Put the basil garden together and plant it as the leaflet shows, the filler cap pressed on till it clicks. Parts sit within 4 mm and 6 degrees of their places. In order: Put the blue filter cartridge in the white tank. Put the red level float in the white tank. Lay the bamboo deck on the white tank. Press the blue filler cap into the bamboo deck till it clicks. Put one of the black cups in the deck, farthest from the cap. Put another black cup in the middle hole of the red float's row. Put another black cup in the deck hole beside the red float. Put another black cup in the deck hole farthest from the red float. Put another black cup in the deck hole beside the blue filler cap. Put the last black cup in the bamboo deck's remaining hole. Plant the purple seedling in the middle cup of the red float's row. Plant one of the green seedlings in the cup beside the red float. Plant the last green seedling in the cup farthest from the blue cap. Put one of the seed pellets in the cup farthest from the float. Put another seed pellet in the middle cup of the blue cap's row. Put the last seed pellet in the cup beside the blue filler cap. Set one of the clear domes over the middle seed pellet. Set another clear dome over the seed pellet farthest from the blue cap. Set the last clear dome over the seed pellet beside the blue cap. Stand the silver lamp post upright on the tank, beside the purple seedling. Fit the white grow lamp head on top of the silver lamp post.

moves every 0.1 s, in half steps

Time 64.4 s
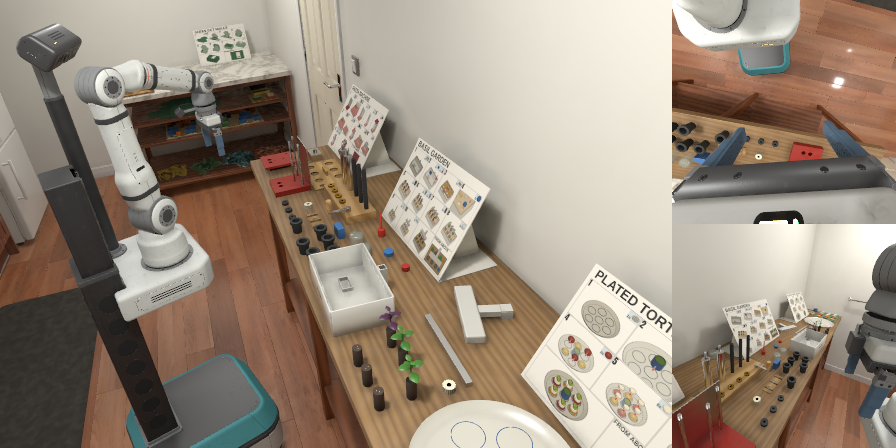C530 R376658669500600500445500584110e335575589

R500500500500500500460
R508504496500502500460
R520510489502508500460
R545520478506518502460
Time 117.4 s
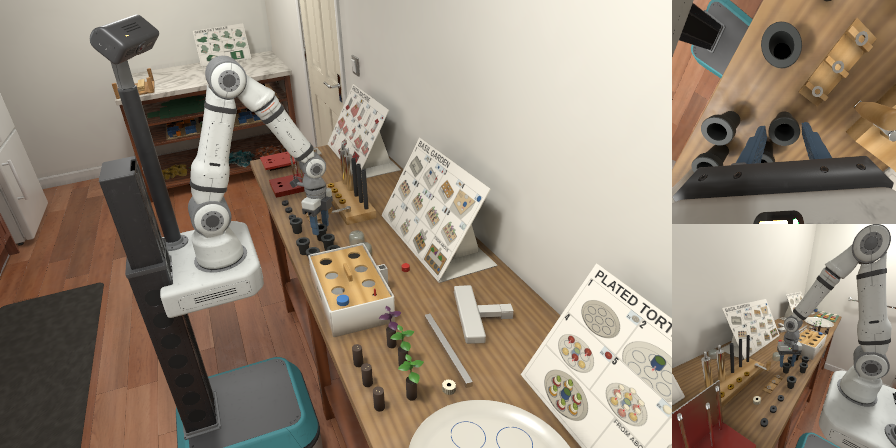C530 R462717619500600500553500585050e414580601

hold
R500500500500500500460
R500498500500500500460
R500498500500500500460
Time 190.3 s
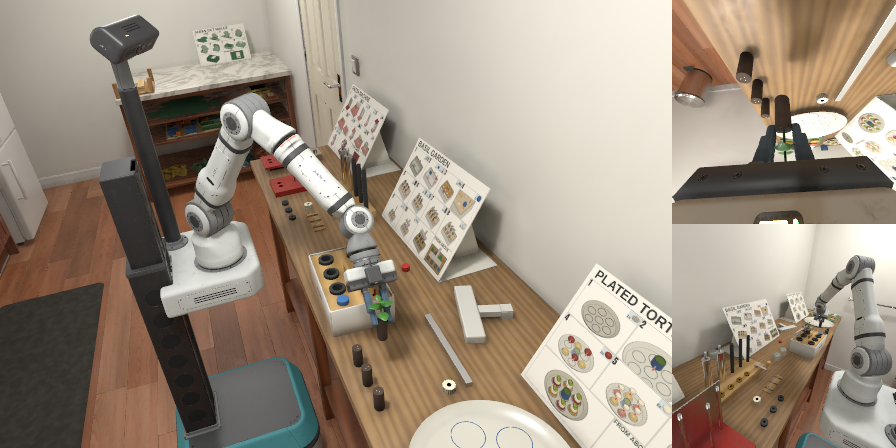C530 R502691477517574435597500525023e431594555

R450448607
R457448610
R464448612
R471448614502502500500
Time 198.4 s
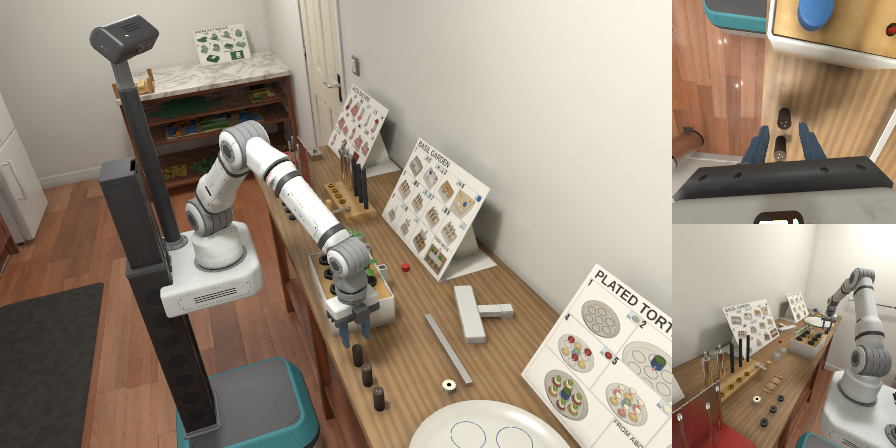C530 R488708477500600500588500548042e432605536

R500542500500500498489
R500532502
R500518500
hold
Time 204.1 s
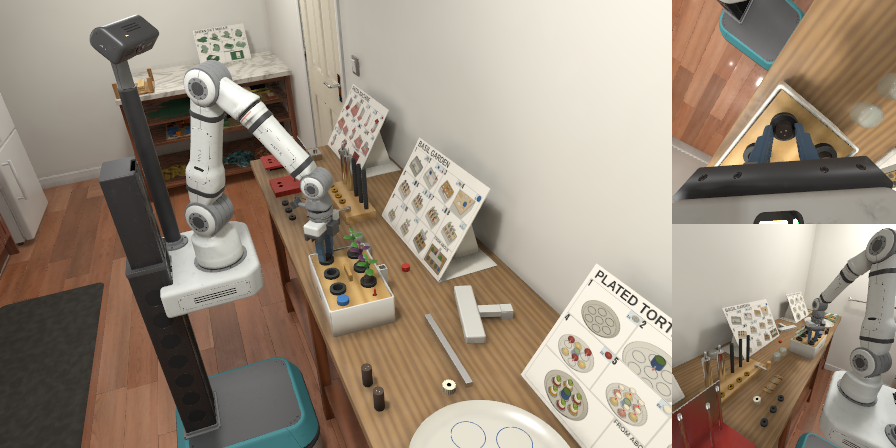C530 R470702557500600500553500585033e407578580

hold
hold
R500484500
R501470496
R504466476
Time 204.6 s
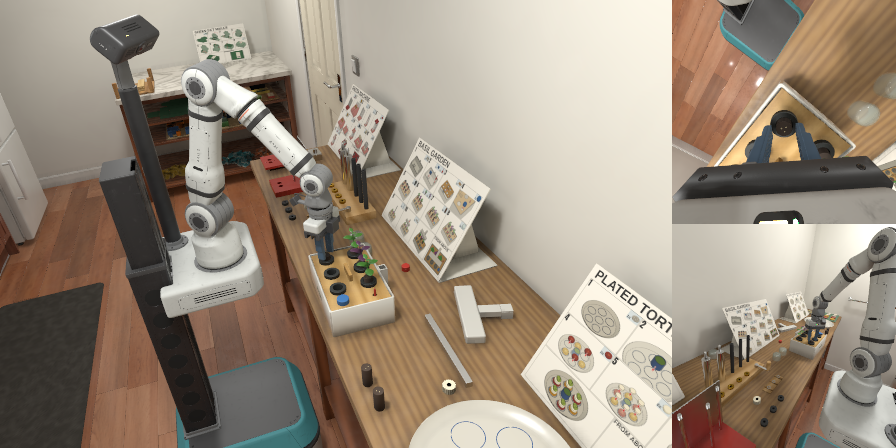C530 R470699557500600500553500585033e405578581

R510474450500502500509
R519486419500506502500
R523496395500508502500
R527504384500508500500
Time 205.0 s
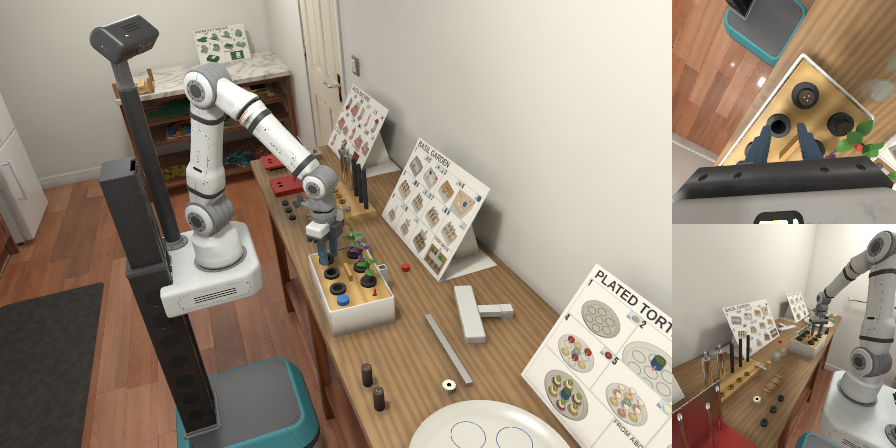C530 R474695541500600501556499583041e409579575

R526506382498508500500
R526504382498510500500
R526504382498512500500
R526506382498512499500
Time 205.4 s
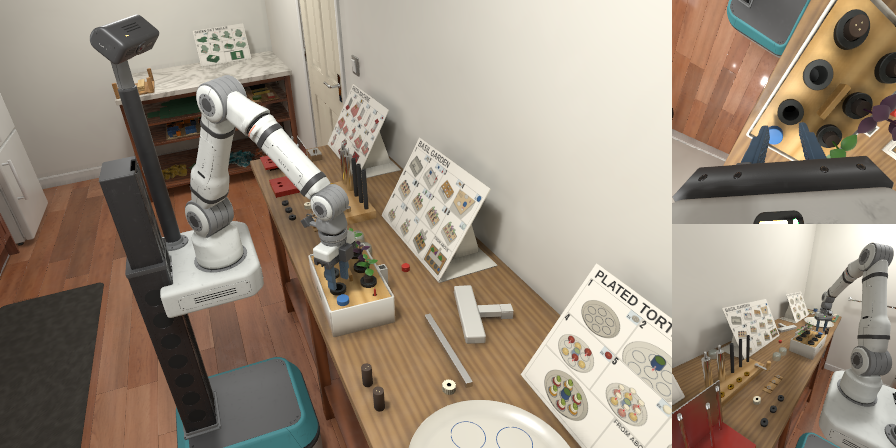C530 R479696515500600501562500579042e418585562

R526506382498510499500
R528506382498510500500
R528506382498510500500
R529508384498510500500
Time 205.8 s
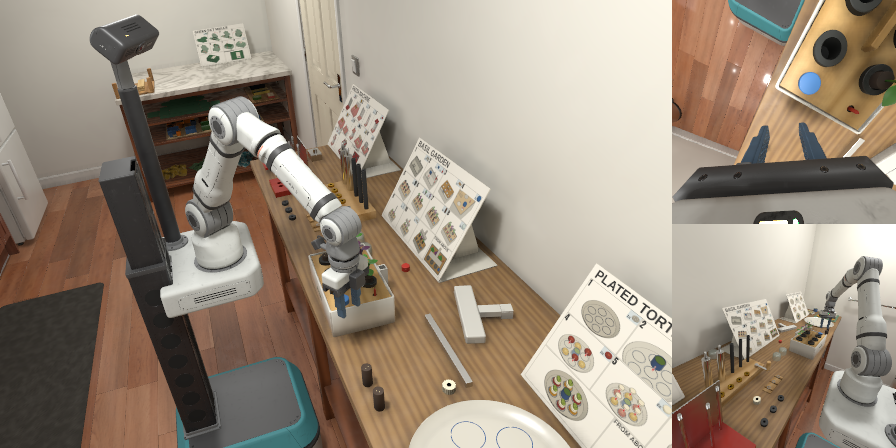C530 R486698489500600501568500574042e426595547

R527508384500510500500
R526516388500508498500
R522526400498506499500
R516530432498504500500
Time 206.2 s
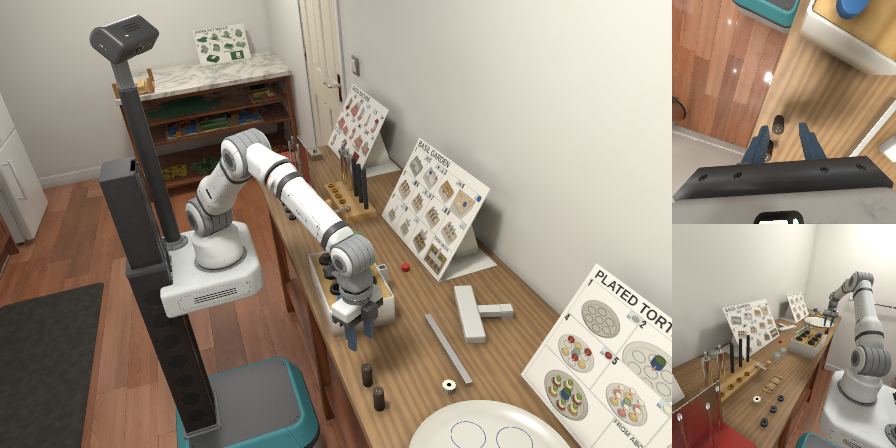C530 R491701466500600501572500569042e433610531

R510530465
R505518488
hold
R500500500
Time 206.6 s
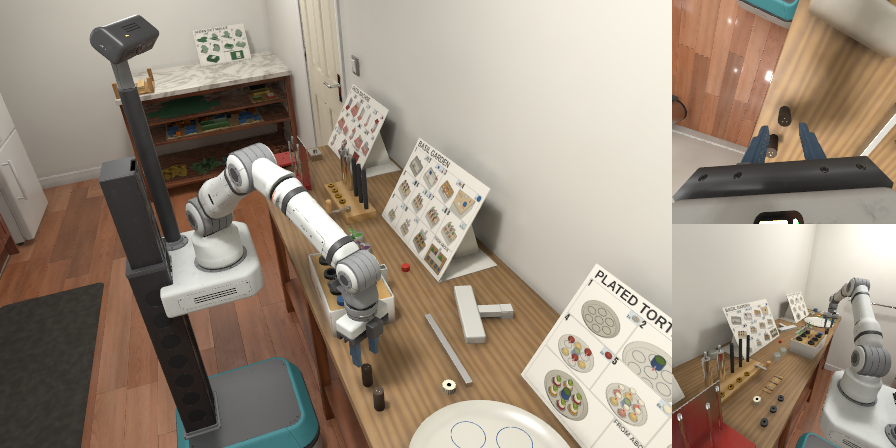C530 R492705461500600500573500569042e435615527

hold
hold
R500514502
R500528502
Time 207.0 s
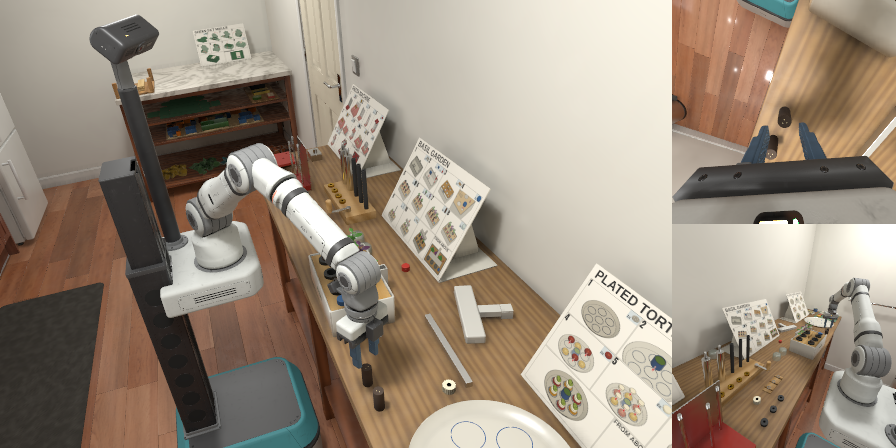C530 R492707461500600500573500569042e435616527

R500540502
R500542500500500498488
R500532500
R500518500
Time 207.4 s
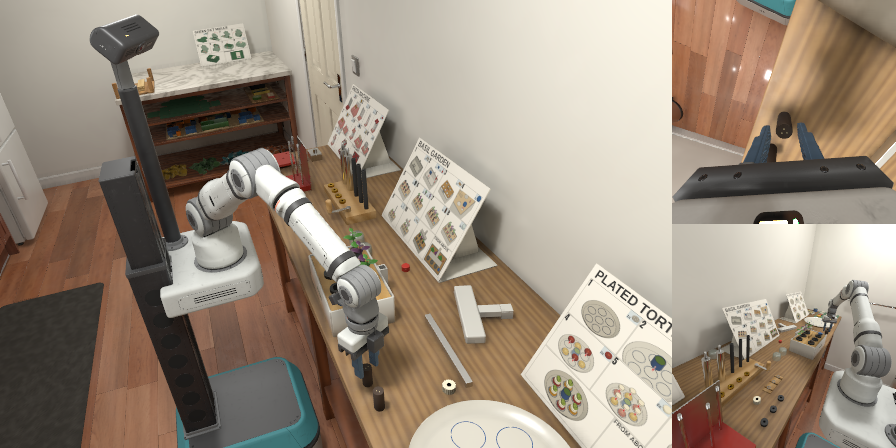C530 R493715461500600500573500569033e437618526

hold
hold
R500500500500500500488
R500500500
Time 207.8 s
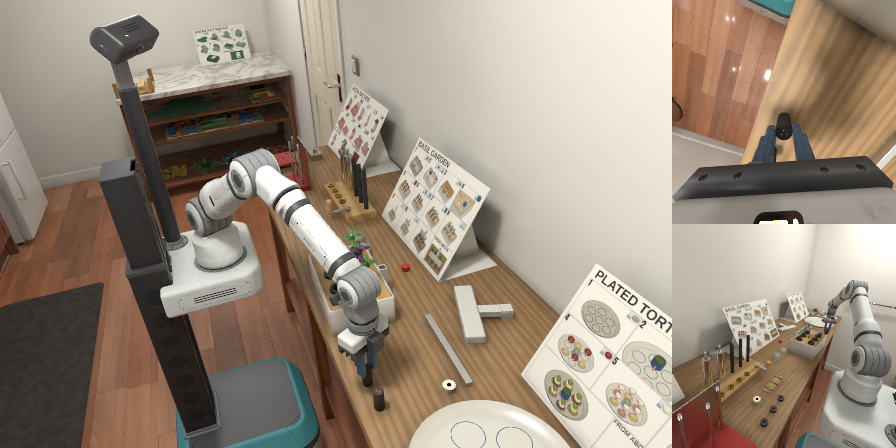C530 R493715461500600500573500569023e437619526

hold
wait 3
R500482500
R500462500
R498444500
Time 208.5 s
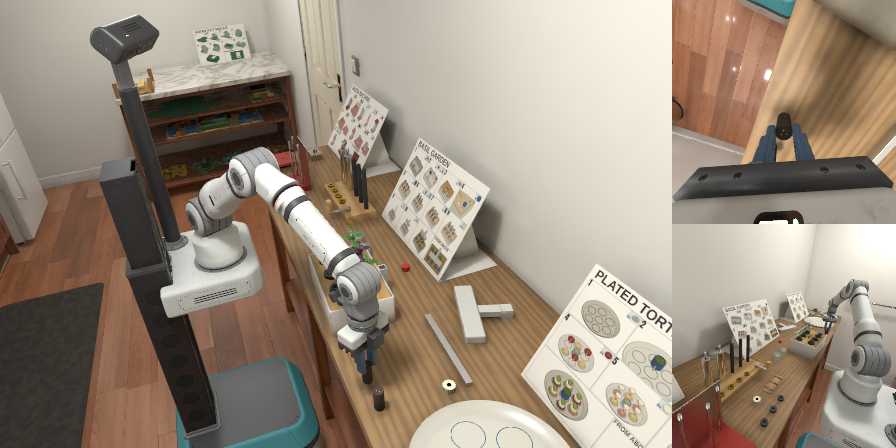C530 R493712461500600500573500569023e436617527

R498440509
R490440542500496502500
R480444579500492502500
R476448601500490500500
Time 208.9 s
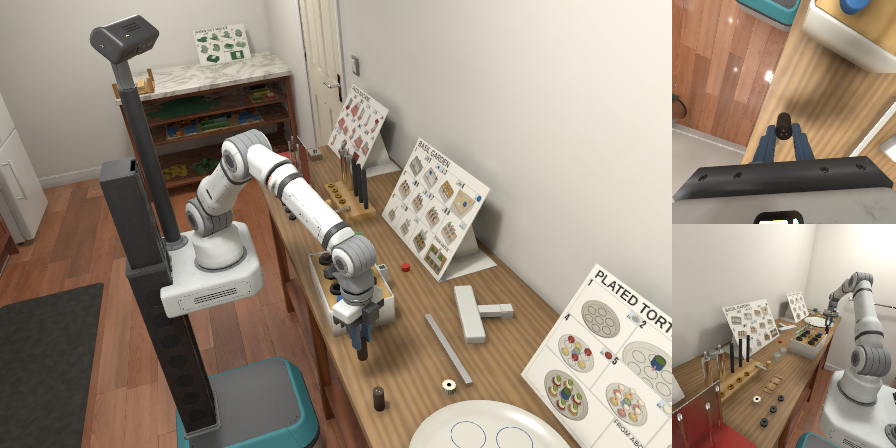C530 R490699470500600500571500571023e432606535

R475456605500490500500
R475462605502490500500
R475464607502490501500
R475464607500488502500
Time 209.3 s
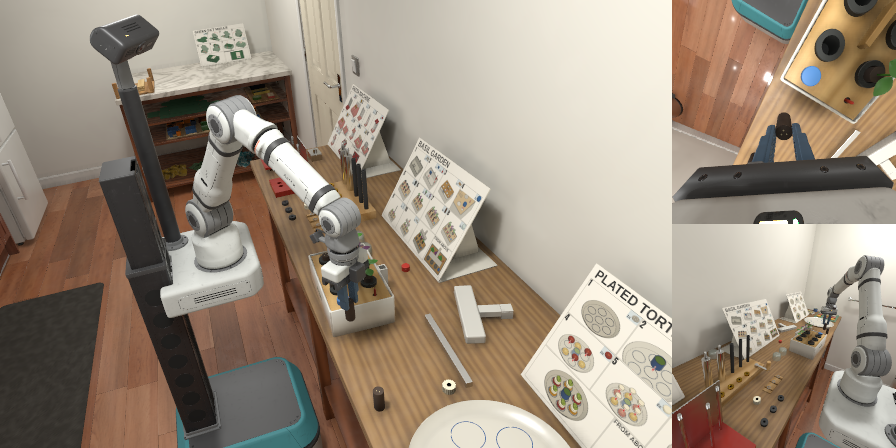C530 R485690493500600500565500576023e423591551

R475464607500488500500
R475462607502488500500
R473462608502488501500
R476468609502490501500
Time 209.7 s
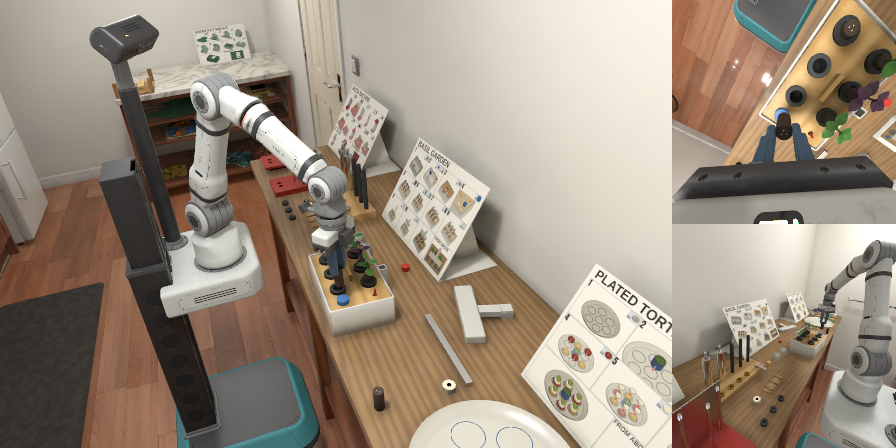C530 R479682516500600499558500582023e412582567

R476478609502490500500
R477504598502492500500
R479530583502494501500
R490540552
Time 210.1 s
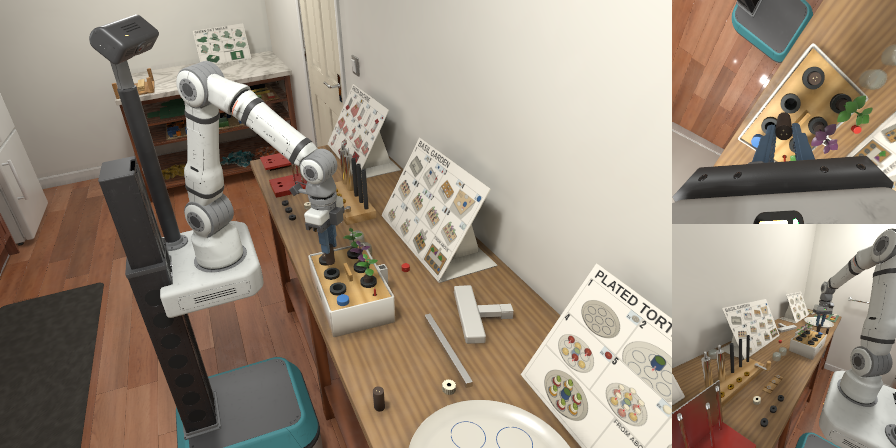C530 R474682537500600500553500585023e403578578

R497536521500498500500
R499522504
hold
hold
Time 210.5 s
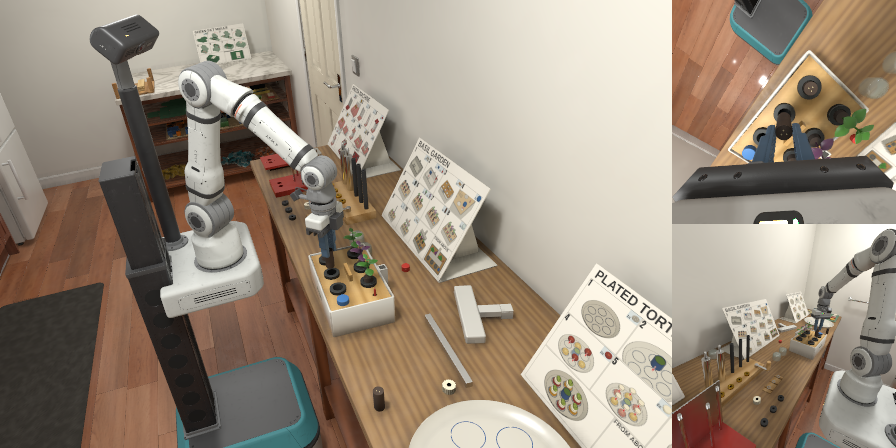C530 R473687540500600500552500585023e404578578

hold
R500500500
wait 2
R500508500
R502518500
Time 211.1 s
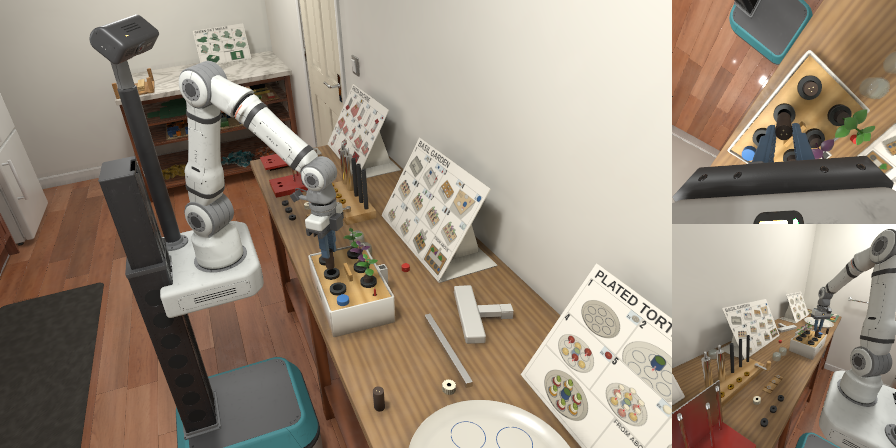C530 R473689540500600500552500585023e405578578

R502522500
R500520500
R500514500
R500508500
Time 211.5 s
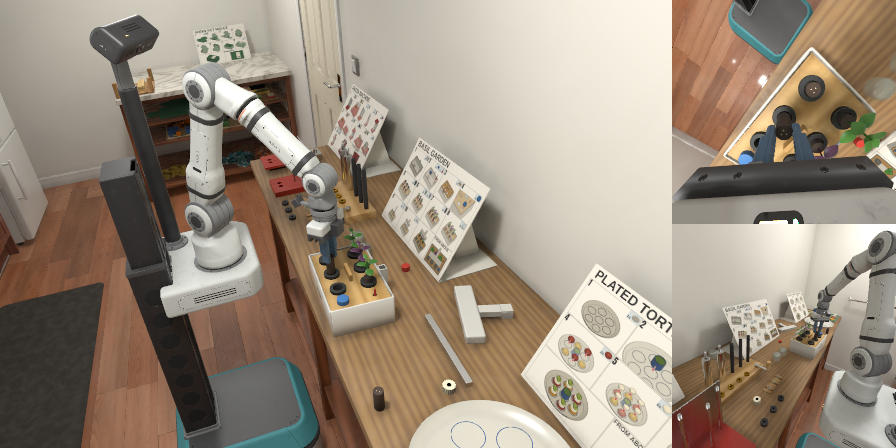C530 R474692540500600500552500585023e407579576

R500504500
hold
hold
R500514500
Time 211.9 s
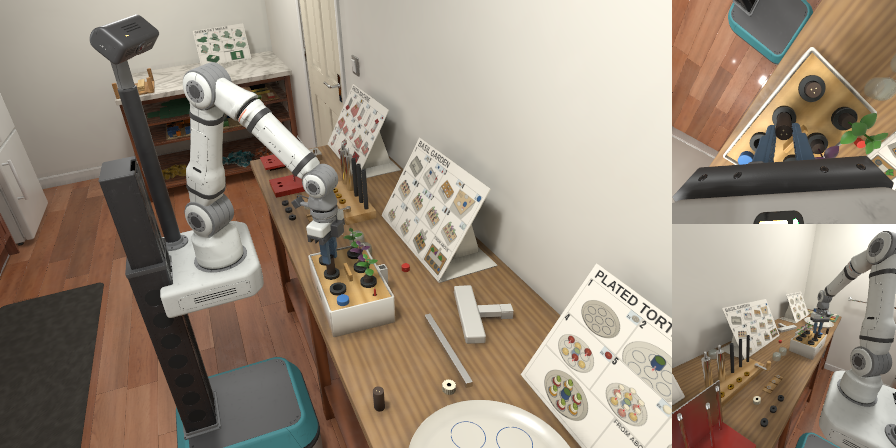C530 R474693540500600500552500585023e407579576

R500528500
R500538498
R500540498
R500528500
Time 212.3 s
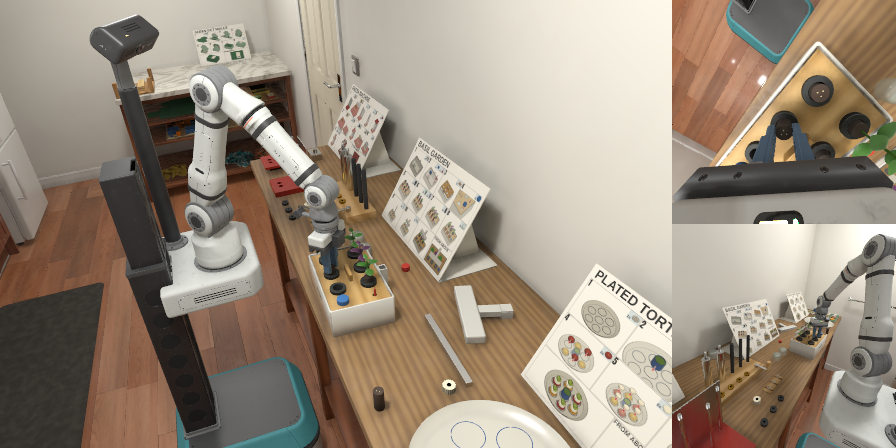C530 R473701540500600500552500585023e412580574

R500514500500500500510
hold
R500502500
hold
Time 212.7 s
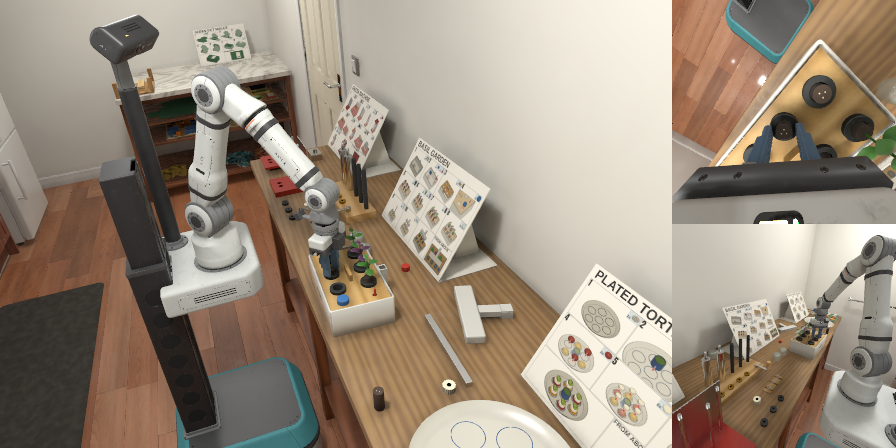C530 R473702540500600500552500585033e413581573

hold
hold
R500484500
R501468496
R505466478500502498500
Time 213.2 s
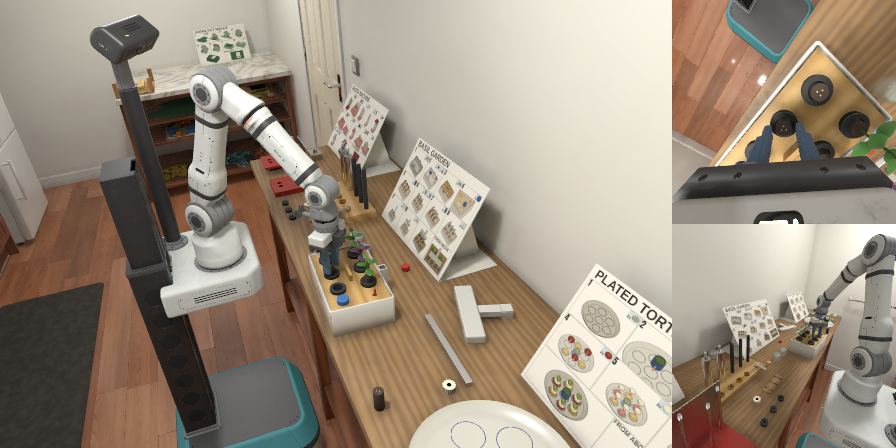C530 R474699540500600500552500585033e411580574

R511474452498504499509
R519486419497506497500
R527496394495506495500
R529502384495508495500
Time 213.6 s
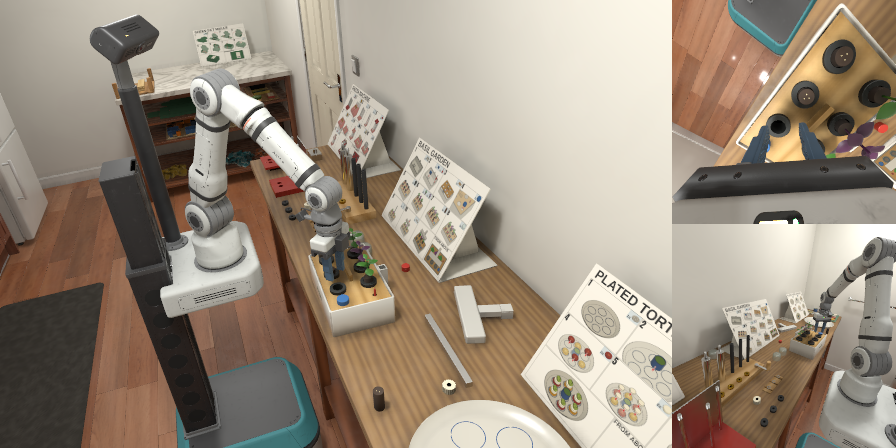C530 R478695524503600498555500583042e414582568

R528504382492510494500
R528504382492510492500
R529504384492510492500
R530504381492512492500
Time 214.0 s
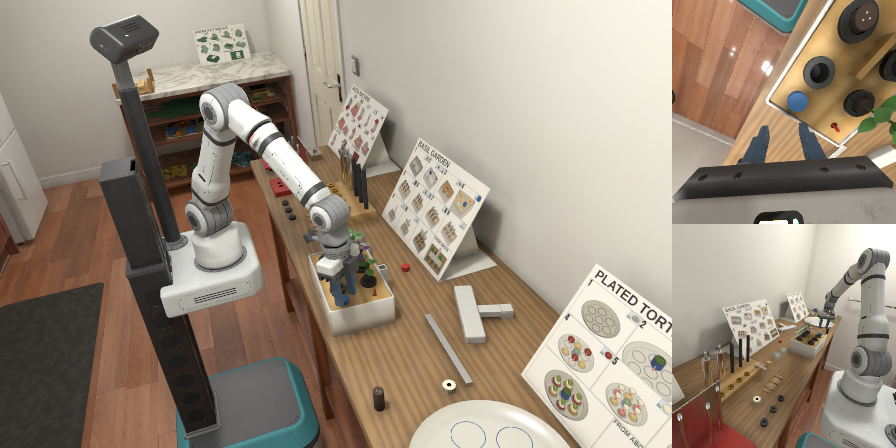C530 R484696498508599493561501579042e421588555

R530504381492512492500
R530504381492510492500
R530506381491510490500
R531506383491510490500
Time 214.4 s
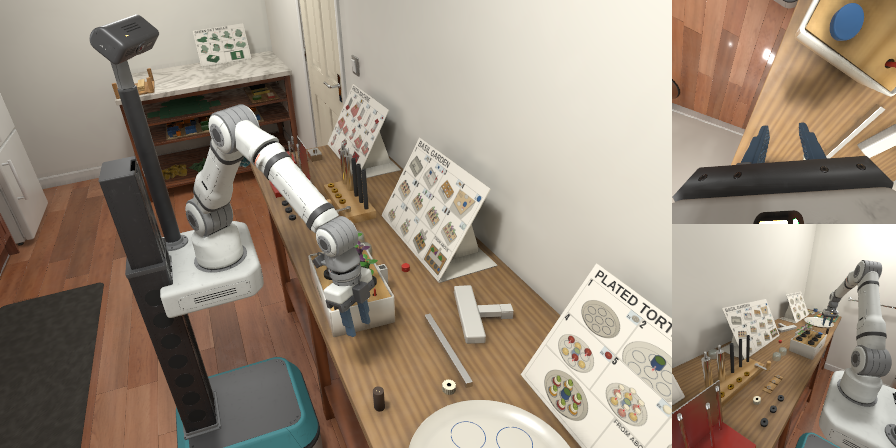C530 R491697472513598487568501574042e426598542

R529508384492510492500
R528516388494508493500
R526524399494506493500
R518530430
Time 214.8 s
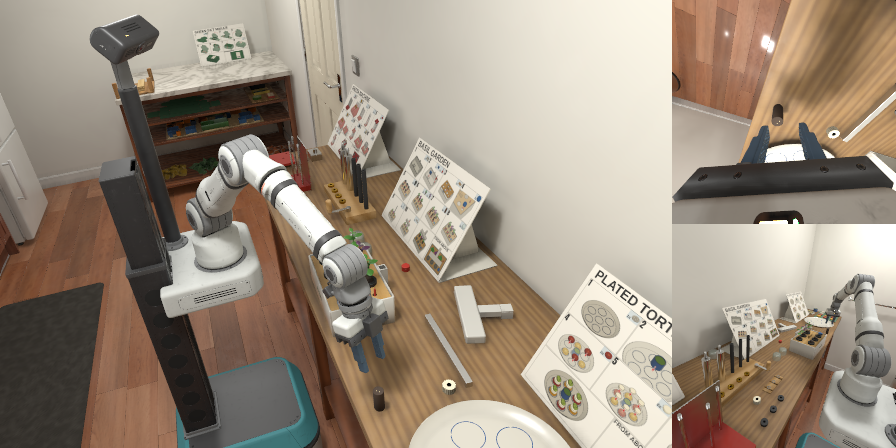C530 R497701448517597482572500569042e432612528

R510528465498502499500
R505516488
R503506497
hold
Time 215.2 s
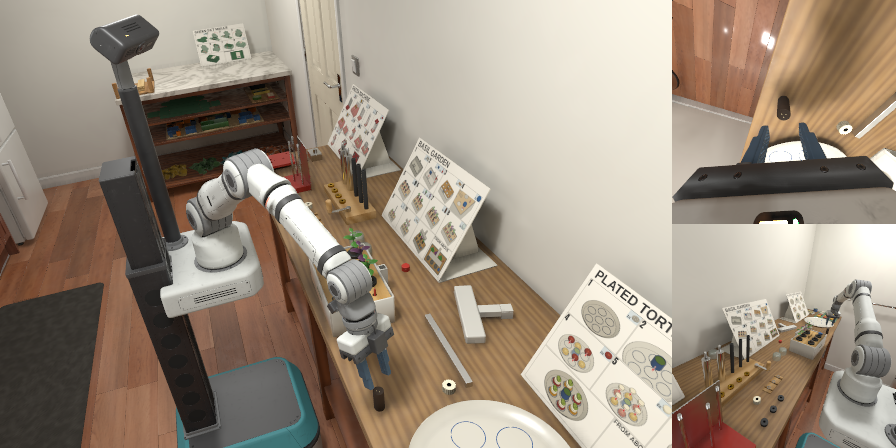C530 R498705444517597481573500569042e433617524

R500500500
hold
hold
R500514500
R502530500
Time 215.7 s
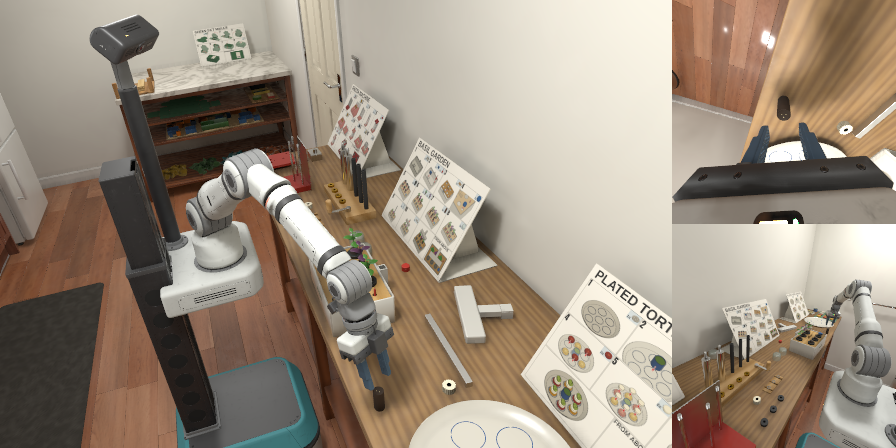C530 R498706444518597481573500569042e434618524

R502542500
R502542500500500498488
R502530500
R500518500
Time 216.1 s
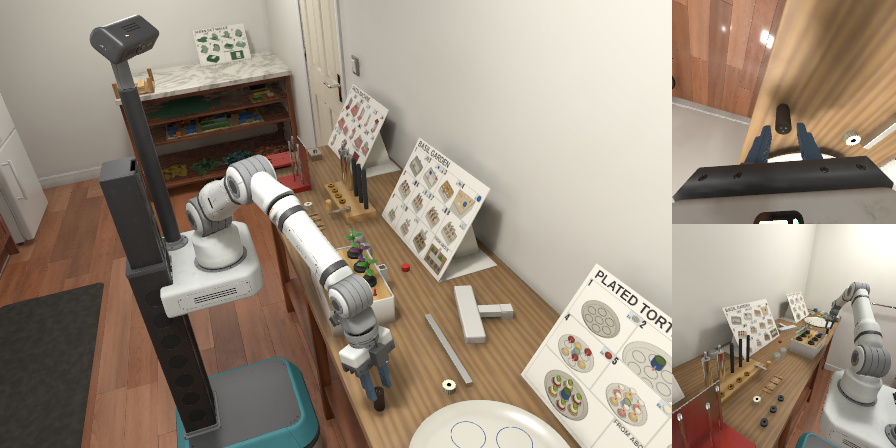C530 R499714444518597481573500569031e435621522

hold
hold
R500498500500500500488
hold
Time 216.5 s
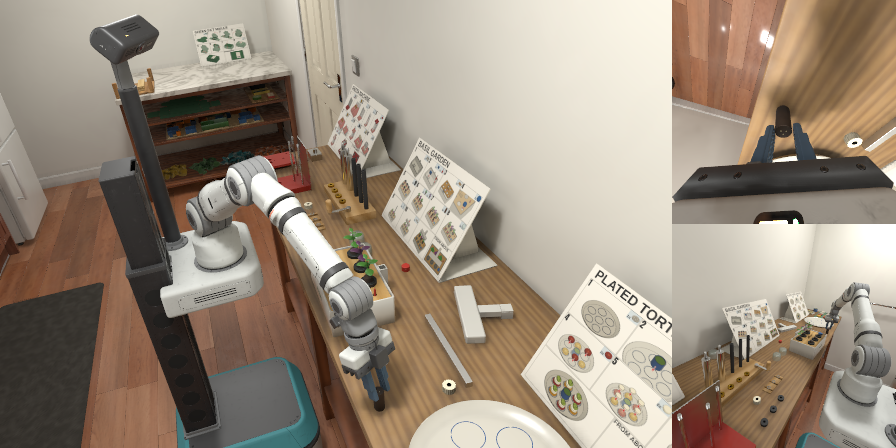C530 R499715444518597481573500569023e435621522

hold
hold
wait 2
R500482500
R500462500
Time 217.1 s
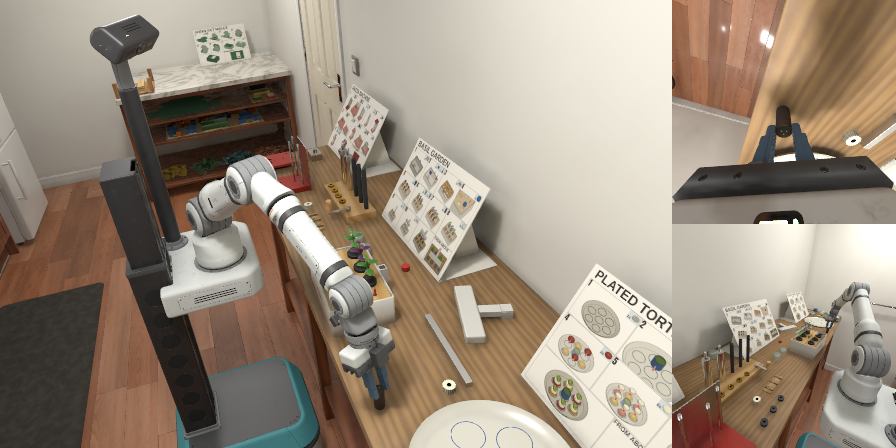C530 R499712444518596481573500569023e435621522

R498444500
R496438509500502500500
R487438548500506500500
R478448592500508500500
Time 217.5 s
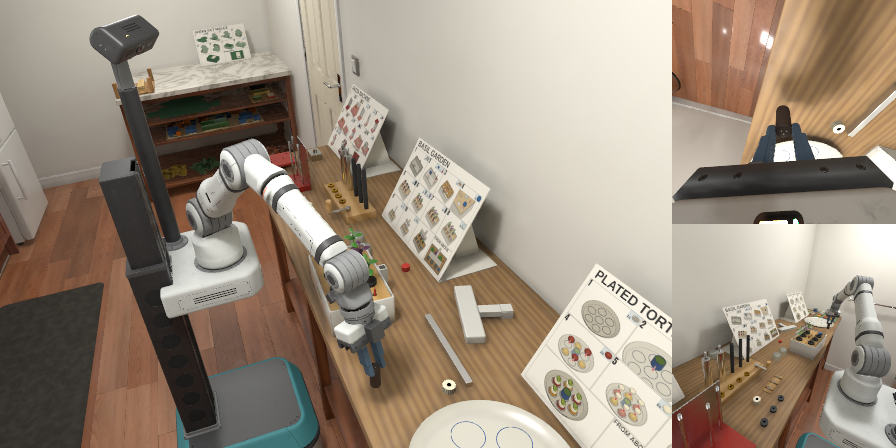C530 R497700450518596480575500567023e432612528

R471456614500510500500
R470466619502510501500
R470470619502512501500
R470470619500512502500
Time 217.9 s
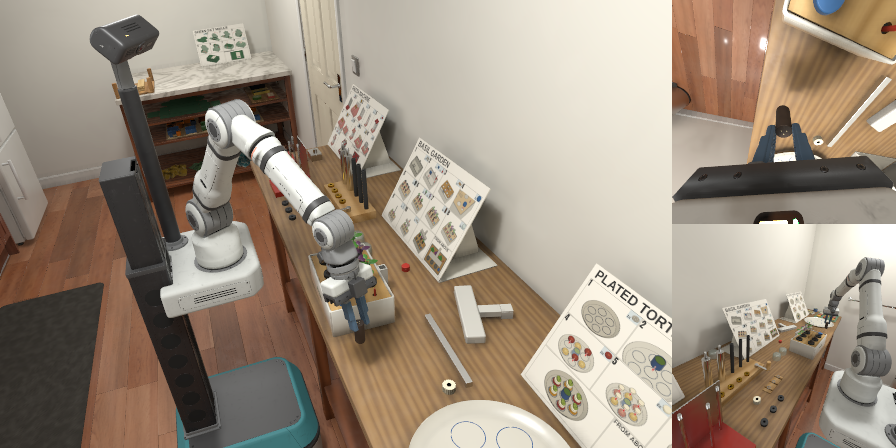C530 R490692476516596479580500560023e424594546

R470470619500512500500
R470472619502514500500
R470472619502514501500
R472474618502512501500
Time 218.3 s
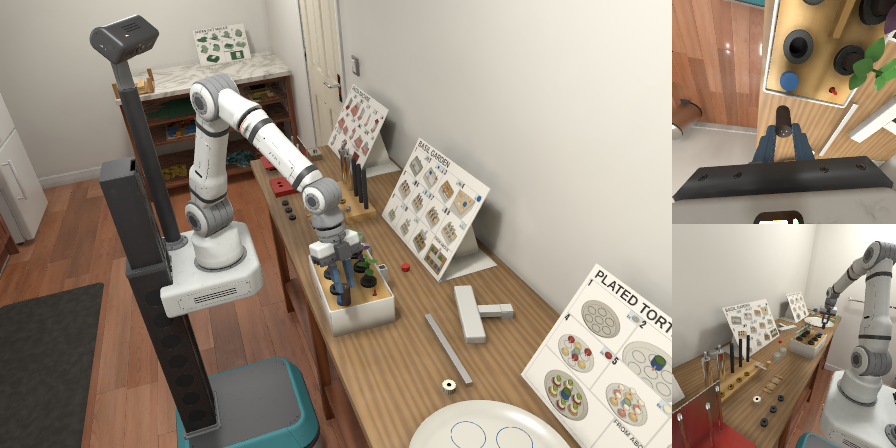C530 R483686502514596477585500552023e414583564

R473482616502510500500
R473492608500508500500
R479508575
R490520542502502501500
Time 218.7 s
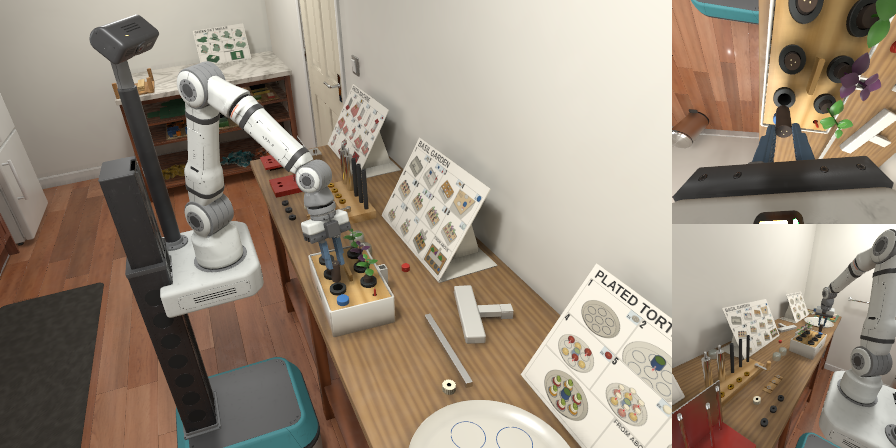C530 R478685521513596476588500548023e404578576

R499516515
R501506504
hold
hold
hold
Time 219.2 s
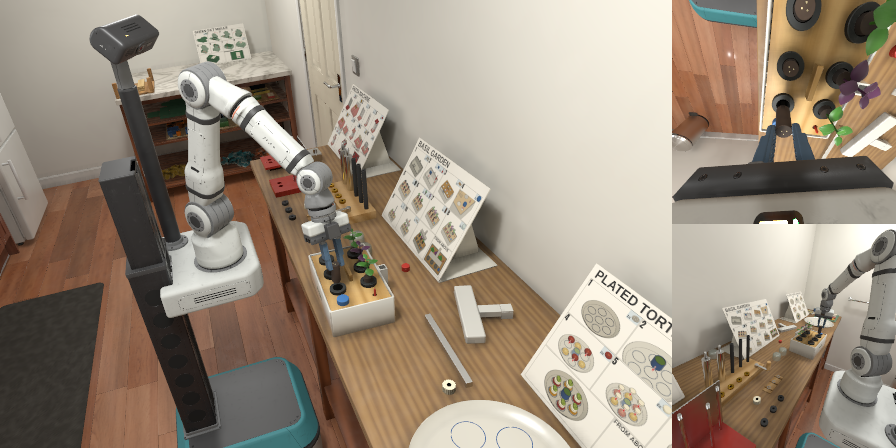C530 R478687522512597477588500547023e404578576

hold
hold
R500508500
R502518500
R502522500
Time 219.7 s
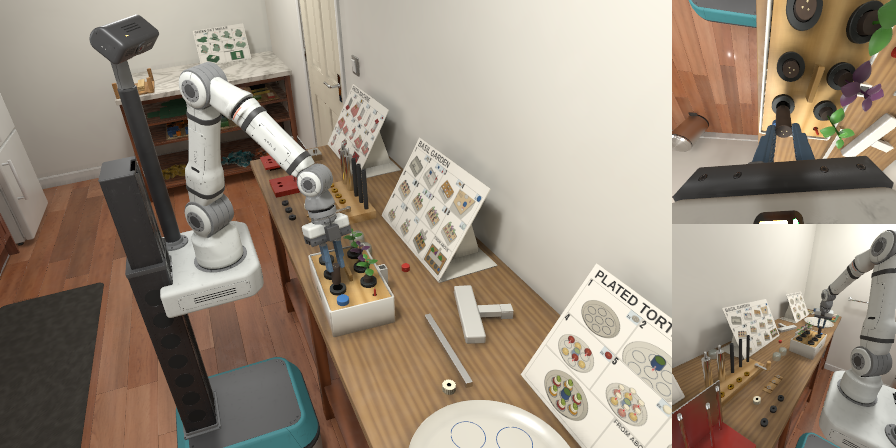C530 R478689522512597477588500547023e405578576

R502520500
R500514500
R500510500
hold
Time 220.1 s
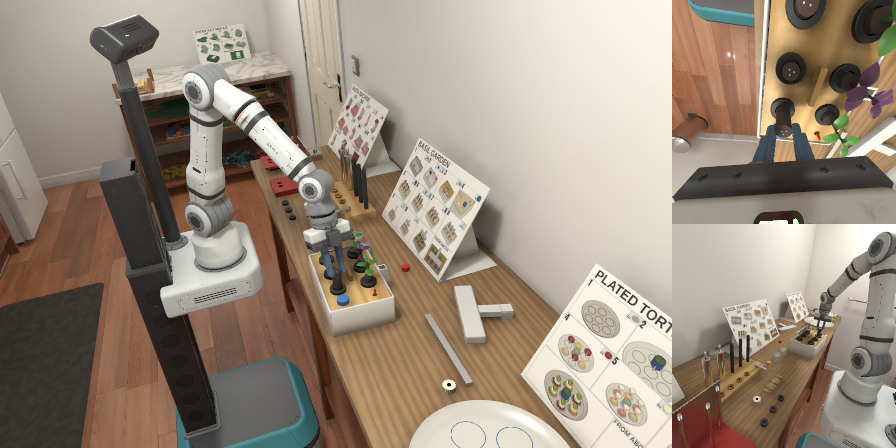C530 R478692522512597477588500547023e407579575

hold
hold
R500512500
R500528500
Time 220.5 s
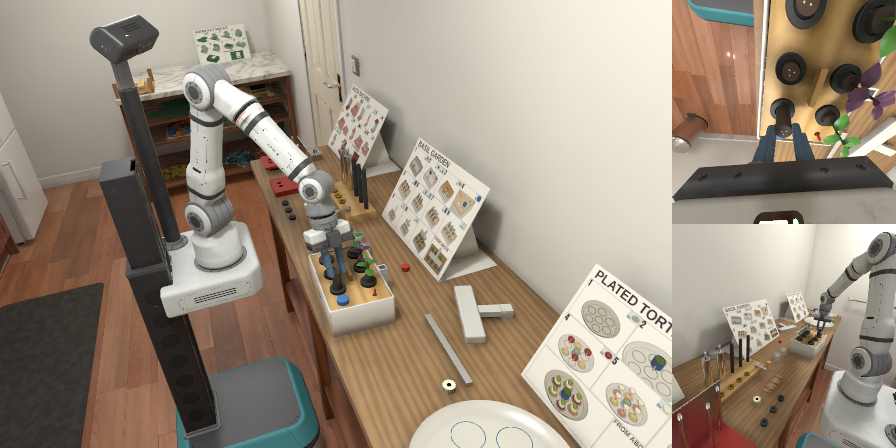C530 R478693522513597477588500547023e408579574

R500538500
R500540500
R500528500
R498516500500500500510
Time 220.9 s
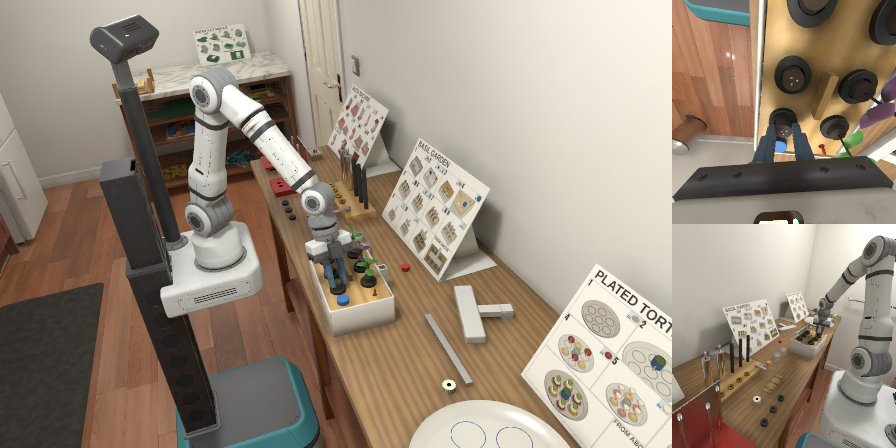C530 R478701522512597477588500547023e412581572

hold
hold
hold
hold
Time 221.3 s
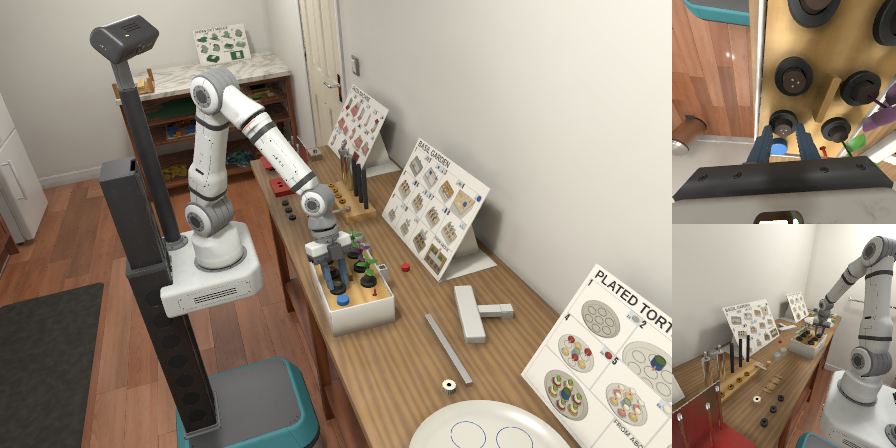C530 R478702522512597477588500547033e413581571

hold
R500484500
R500466500
R499450502500498500500
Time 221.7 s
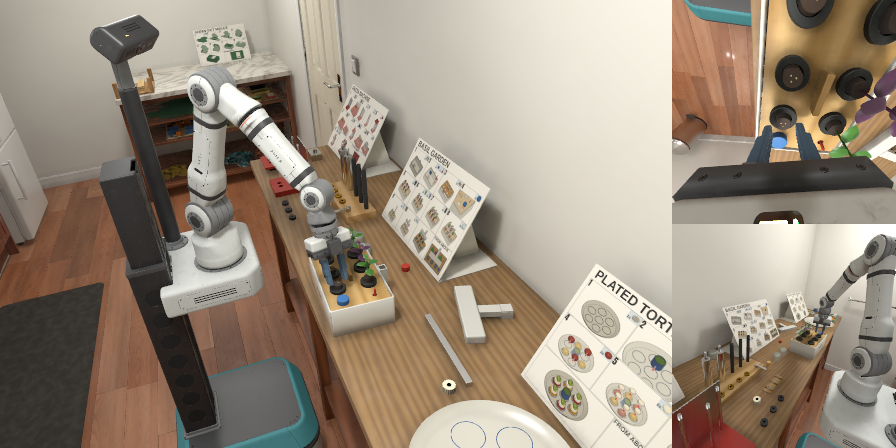C530 R478697523512597477588500548033e410580573

R495444512500496502534
R475464549503492503500
R455492592503488505500
R445512612506484507500
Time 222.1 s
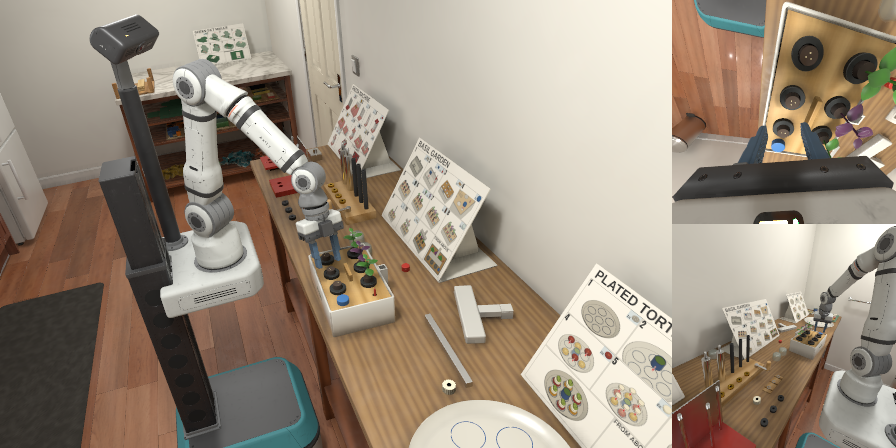C530 R471691536511597480584501554051e401577580

R446520614508482508500
R459526615508482508500
R475528622508480508500
R498530624509478510500
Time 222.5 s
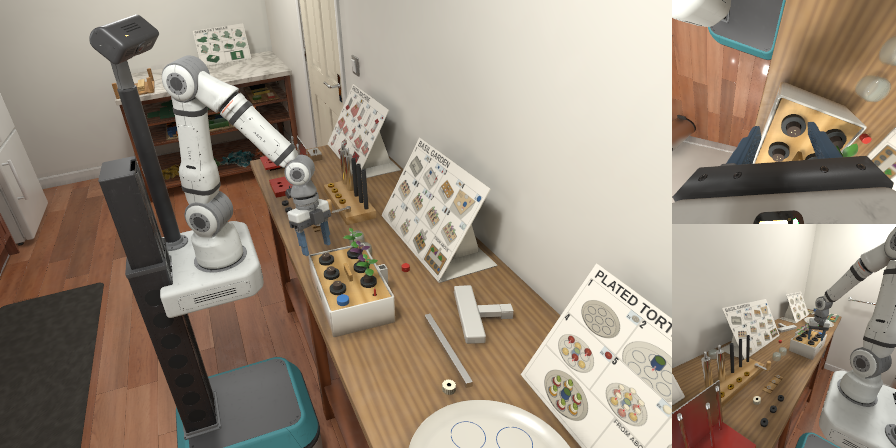C530 R463696562508599486575503566067e392575587

R522532620511478510500
R543532615510478508500
R557530612512478507500
R568528607512480505500
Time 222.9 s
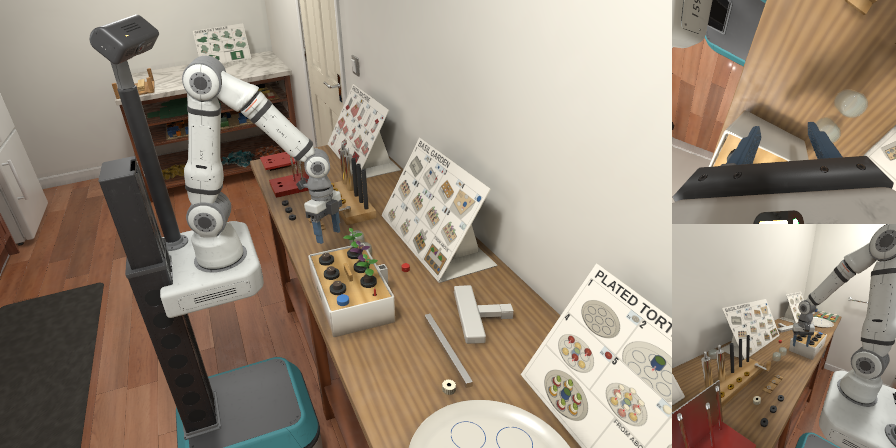C530 R473703586503600493564503577067e403577589

R576528601510482506500
R581526593509482504500
R578524584509484502500
R561518561507490502500
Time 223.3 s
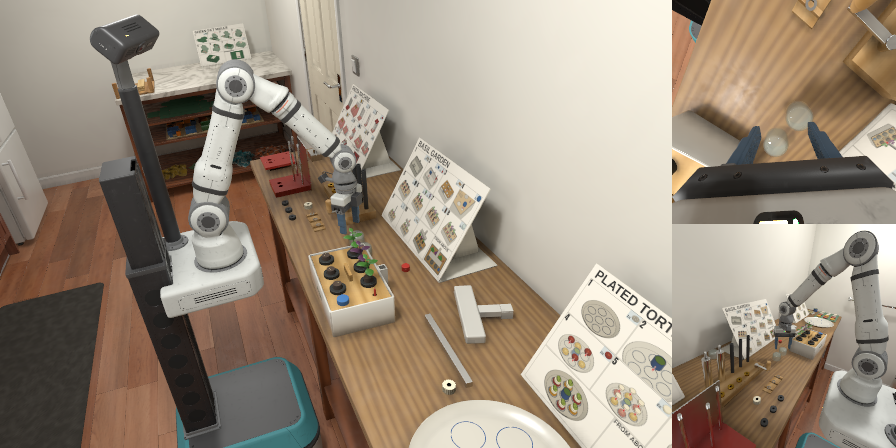C530 R489708605500600499554501584067e421582595

R540510537504494501500
R519504518
R506502507
hold
hold
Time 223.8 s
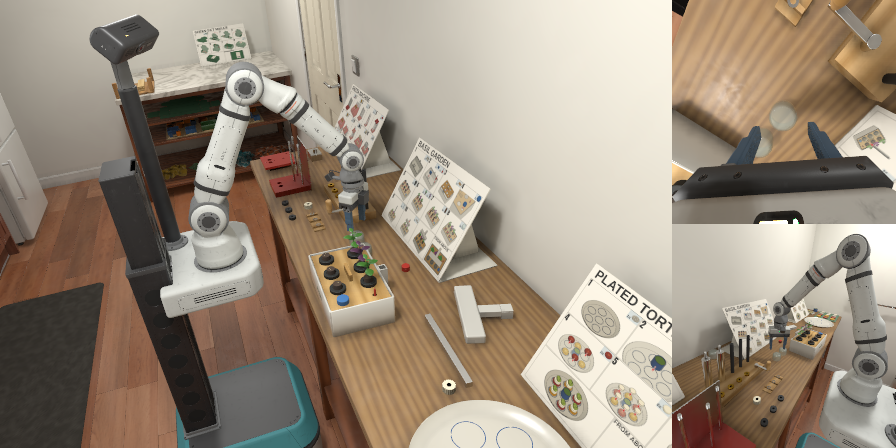C530 R492709609500600500552500585067e427585597

hold
hold
R500512498
R498528499
R498540500
